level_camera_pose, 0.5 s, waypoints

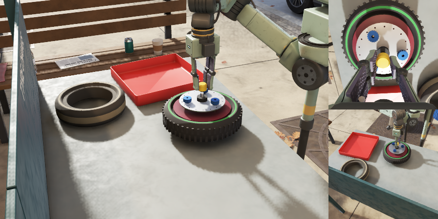R 94 507 1052, 0 100 0, -94 0 -35, 26. Camera 1547, -2 49 87, 100 4 0
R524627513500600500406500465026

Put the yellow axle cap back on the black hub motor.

R523628513500600500406500465000
